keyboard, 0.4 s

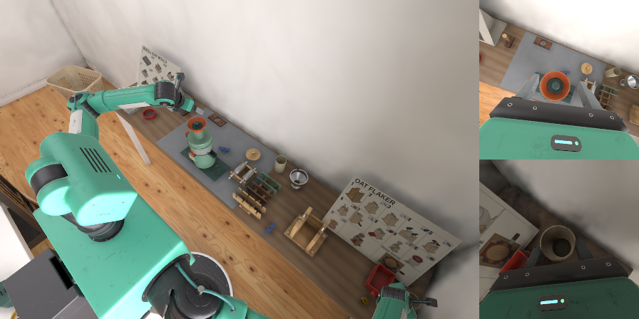R 637 1091 99, 63 77 4, 6 0 -100, 57. L -219 748 820, 30 82 49, 86 0 -51, 80. Base. Camera 1158, -1 81 58, 100 1 0

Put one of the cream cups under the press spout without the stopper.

R> d1 r12 x10
